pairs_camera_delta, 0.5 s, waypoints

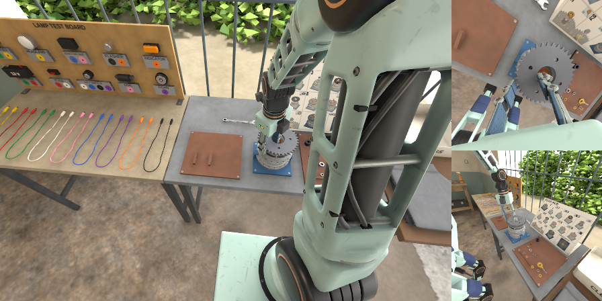R 158 -25 705, 12 48 87, 77 -60 23, 53. Base. Camera 711, 0 -57 -82

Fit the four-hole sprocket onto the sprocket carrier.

position x=+0 y=+1 z=+2 rotation rx=+0.5 ry=+0.7 rz=+0.1 grip=-9 | base forward=+0 left=+0 turn_left=+0.0
